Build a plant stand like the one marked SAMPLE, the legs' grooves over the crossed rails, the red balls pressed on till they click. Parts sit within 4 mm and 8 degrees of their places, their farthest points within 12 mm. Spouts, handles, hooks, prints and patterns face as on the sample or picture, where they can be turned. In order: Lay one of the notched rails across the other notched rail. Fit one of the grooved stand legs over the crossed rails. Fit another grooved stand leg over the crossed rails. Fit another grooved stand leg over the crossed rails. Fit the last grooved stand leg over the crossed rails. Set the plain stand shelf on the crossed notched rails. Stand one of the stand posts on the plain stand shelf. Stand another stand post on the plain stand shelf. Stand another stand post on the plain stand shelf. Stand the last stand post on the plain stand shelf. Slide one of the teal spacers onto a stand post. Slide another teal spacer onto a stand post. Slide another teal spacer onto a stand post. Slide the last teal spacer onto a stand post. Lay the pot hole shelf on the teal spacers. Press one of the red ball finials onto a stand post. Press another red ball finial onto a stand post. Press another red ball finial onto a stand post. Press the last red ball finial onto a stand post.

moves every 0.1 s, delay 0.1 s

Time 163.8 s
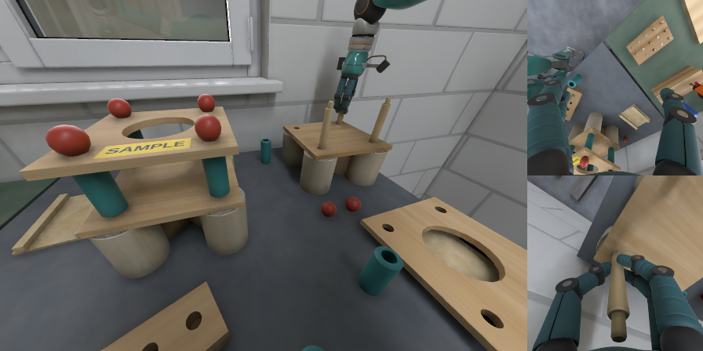C535 R564535396499600502439501421005t500489644i512510645m488511645e596460329 L388502229500600500410500545126t500575646i512426647m488426647e399436156 E457534

R501514500t500518491i500486494m500486494
Rt500519490i500485494m500485494
hold
hold
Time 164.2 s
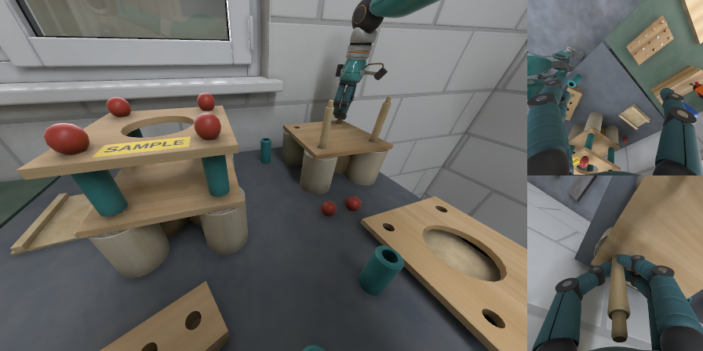C535 R564538396499600501439500421004t500489644i512510645m488511645e595460329 L388502229500600500410500545126t500575646i512426647m488426647e399436156 E457534

hold
R500503500
R500501500t500514493i500489495m500489495
R500500500t500505498i500496499m500496499
Rt500499500i500501500m500501500
R500500500t500498500i500502500m500502500
Rt500497500i500503500m500503500
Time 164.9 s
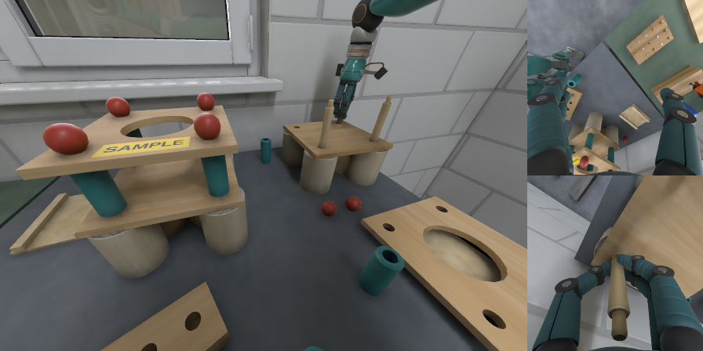C535 R564538395499600501439500421008t500487645i512511645m488512645e595460329 L388501229500600500410500545126t500575646i512426647m488426647e399436156 E457534

Rt500497500i500504500m500504500
R501499500t500490500i500511500m500511500
R501493500t500491501i500512501m500511501
R500485500t500493501i500508501m500507501
R499474500
